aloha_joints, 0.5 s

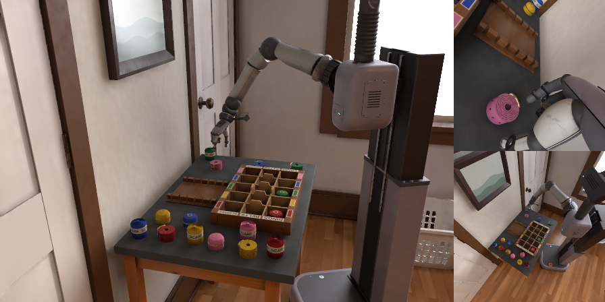R joints 121 39 -15 82 -124 39 52, 477 -375 89, 0 0 -100, 78 62 0, 37, tips 13 5 105, 12 73 106, 5 36 62, -9 34 55. Torso joints 765. Base. Camera 659 1192 679, -12 -92 -36, -99 14 -2
[2.105, 0.689, -0.270, 1.435, -2.161, 0.684, 0.911, 0.46, 0.013, 0.005, 0.105, 0.012, 0.073, 0.106, 0.005, 0.036, 0.062, -0.009, 0.034, 0.055, 0.765, 0.000, 0.000, 0.000]

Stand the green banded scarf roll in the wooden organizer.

[1.904, 0.709, -0.274, 1.069, -2.090, 0.728, 1.225, 0.47, 0.013, 0.005, 0.105, 0.012, 0.073, 0.106, 0.005, 0.036, 0.062, -0.009, 0.034, 0.055, 0.766, 0.000, 0.000, 0.000]
